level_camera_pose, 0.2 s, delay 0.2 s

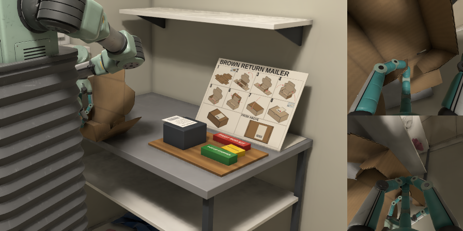R -352 531 1492, 19 86 47, -96 6 28, 0, tips 0 -6 146, 6 6 148, -7 5 147. L -380 544 1667, -1 100 -8, -64 -7 -77, 72, tips 0 118 121, 8 -2 143, -6 0 142. Base. Camera 592, 0 31 95, 100 -1 0
R412633623519586547404506528000t500500500i500500500m500500500 L405636667499600492436493423072t500500500i500500500m500500500 B500500500

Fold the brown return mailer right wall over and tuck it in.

R413633624519586547404506528000t500502499i494496497m504498498 L405637666506600499438503422057i490502495m510502495
